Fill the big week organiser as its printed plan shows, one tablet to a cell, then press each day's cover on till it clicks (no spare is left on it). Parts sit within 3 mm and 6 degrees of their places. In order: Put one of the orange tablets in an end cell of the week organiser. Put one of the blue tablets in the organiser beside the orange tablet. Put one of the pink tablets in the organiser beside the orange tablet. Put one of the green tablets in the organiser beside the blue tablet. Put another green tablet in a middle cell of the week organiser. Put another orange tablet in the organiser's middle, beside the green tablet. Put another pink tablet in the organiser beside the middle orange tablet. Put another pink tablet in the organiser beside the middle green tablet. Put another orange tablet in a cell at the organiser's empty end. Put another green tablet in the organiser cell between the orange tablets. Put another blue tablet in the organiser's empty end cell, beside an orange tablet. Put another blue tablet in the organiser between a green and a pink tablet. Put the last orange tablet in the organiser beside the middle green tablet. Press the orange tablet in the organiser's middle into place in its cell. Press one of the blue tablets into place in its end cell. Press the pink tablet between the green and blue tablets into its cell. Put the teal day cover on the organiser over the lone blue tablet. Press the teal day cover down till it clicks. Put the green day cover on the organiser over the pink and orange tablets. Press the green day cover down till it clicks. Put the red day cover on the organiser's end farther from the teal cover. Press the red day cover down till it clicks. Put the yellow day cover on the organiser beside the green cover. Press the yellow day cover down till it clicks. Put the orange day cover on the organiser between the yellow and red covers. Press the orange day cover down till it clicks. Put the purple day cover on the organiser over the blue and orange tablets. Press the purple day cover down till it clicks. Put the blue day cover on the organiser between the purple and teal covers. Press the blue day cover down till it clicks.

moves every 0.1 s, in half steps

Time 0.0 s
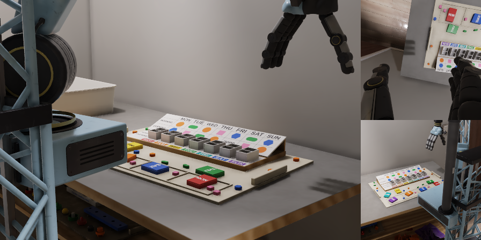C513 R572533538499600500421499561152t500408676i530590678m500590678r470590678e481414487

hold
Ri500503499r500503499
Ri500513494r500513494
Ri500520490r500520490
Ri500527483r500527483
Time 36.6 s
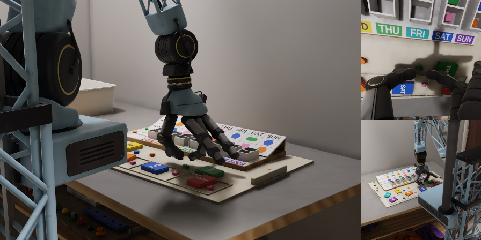C513 R504595552509599492576488436020t500477658i530624657m500520661r470624657e452421539

R500522500
R500524500
R500516500
hold
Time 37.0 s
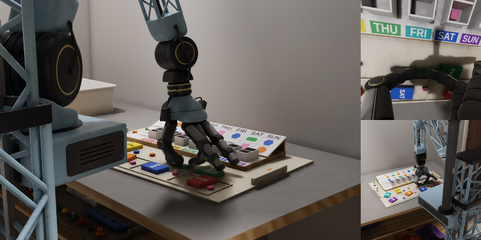C513 R503599552509599492576488436020t500477658i530624657m500520661r470624657e455423542

R500502500
hold
Rt500504500m500496500
Rt500505500m500494500
Rt500505500
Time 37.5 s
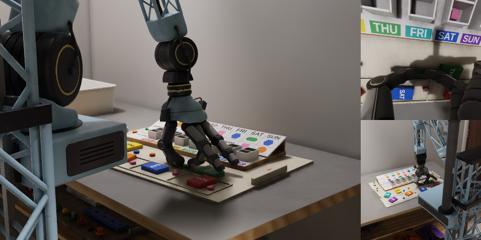C513 R503599552509599492576488436013t500480658i530624657m500516661r470624657e456423542

Rt500504500m500494500
Rt500500499m500497498r500499501
Rt500500498i500495504m500496497r500494505
Rt500502498i500493506m500495497r500493506
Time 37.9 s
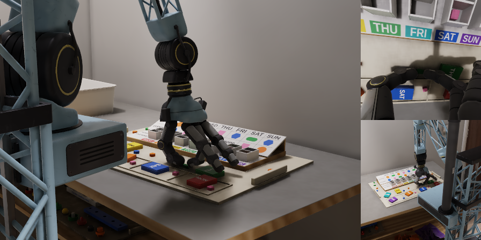C513 R503599552509599492576488436012t500480658i530622659m500516660r470621660e455423542

Ri500492506r500492506
Ri500492506r500493506
Ri500494504r500494505
hold
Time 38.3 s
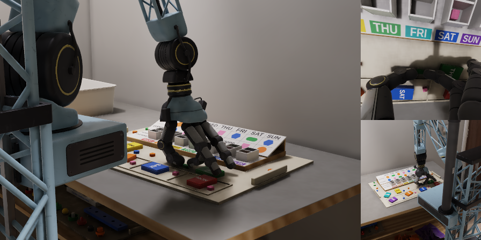C513 R503599552509599492576488436012t500480658i530613666m500516661r470613666e456423542

R499498502i500497502r500499500
R500486510
R499470524r500500499
R496460552502502501500r500498501
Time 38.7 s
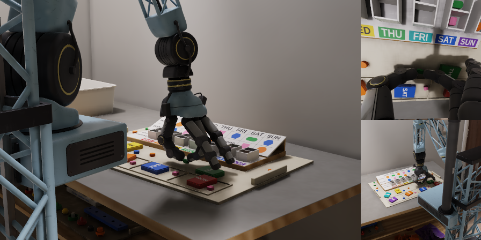C513 R503595555509599492576488436012t500480658i530611667m500515661r470612666e453422541

R494460578502504501500
R494464608502504501500
R492468624503504502500
R492474624502504504500
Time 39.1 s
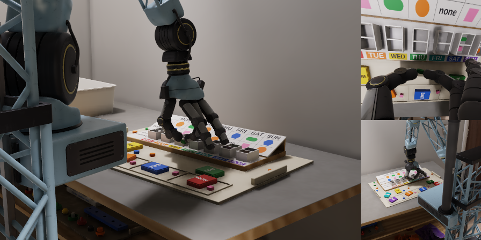C513 R502588577507600494574490434012t500480658i530611667m500515661r470611667e445422543

R495484611502504504500
R497496588503502502500
R498506563
R499512534
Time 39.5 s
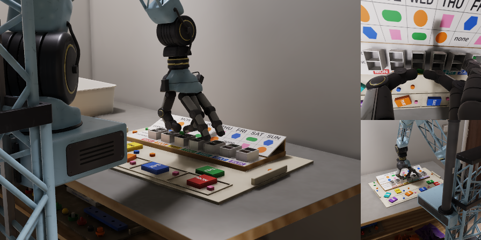C513 R501588593506600494574492433012t500480658i530611667m500515660r470611667e443427550

R498512516502502501500
R499508504
hold
hold
hold
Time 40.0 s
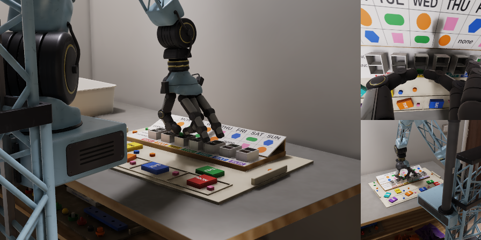C513 R501589595505600495573492432012t500480658i530611667m500515660r470611667e443428552

hold
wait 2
R501500498500468500500
R502500497500442500500
R502506497500452500500
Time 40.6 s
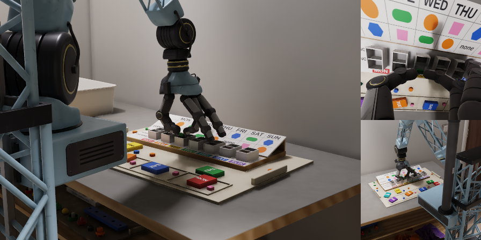C513 R501589594506600496585492447012t500480658i530611667m500515660r470611667e445427550

R501510498500480500500t500502499m500497499
R499510502t500501500m500499500
Rt500499500m500501500
hold
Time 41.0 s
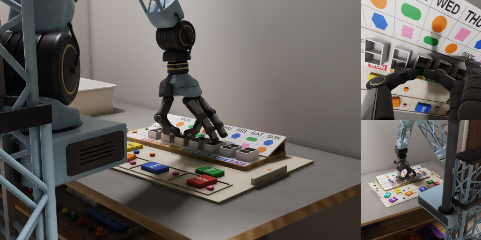C513 R501590594507600496589492455012t500480658i530611667m500516661r470611667e447427551

Rt500498500m500502500
hold
Rm500501500
hold
Rt500498501
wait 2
R492494491501506498500
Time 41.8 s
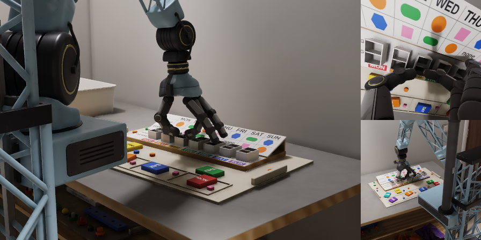C513 R501590594507600496589492455016t500478658i530611667m500517661r470611667e447427551

R479488482501514498500t500499500
R458492466502526501500t500501500i500504497m500501500r500504497
R442506454500536503500t500502500i500509494r500509494
R433518445500542500500i500510492r500510493
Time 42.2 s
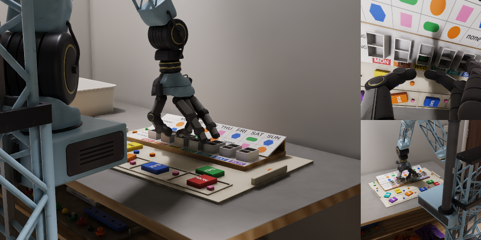C513 R496589590506600496583493444017t500478658i530613666m500518661r470613666e442425547

R433522445500542500500i500508494m500500499r500509493
R443522453500534500500i500505495
R461518466499526502500r500504497
R473512480499516502500i500501499
